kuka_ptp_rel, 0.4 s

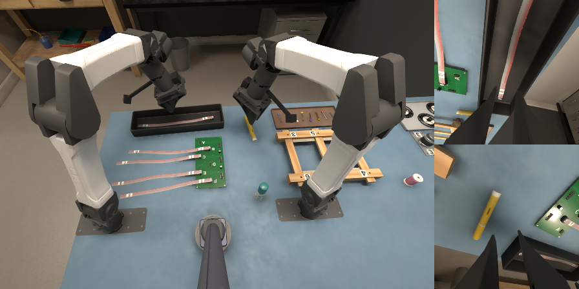R joints 24 9 98 65 78 -21, 335 -159 107, 6 24 -97, -72 68 13, 30. L joints 23 22 82 65 72 -60, 417 130 102, 5 -36 -93, 100 9 1, 27. Camera -91 -5 632, 54 -4 -84, -7 -100 0

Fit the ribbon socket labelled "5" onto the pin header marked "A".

R: PTP_REL {A1 7.39, A2 -2.37, A3 4.58, A4 -5.93, A5 -3.23, A6 -6.89}
L: PTP_REL {A1 -10.18, A2 -6.13, A3 6.60, A4 2.35, A5 -1.58, A6 -10.05}
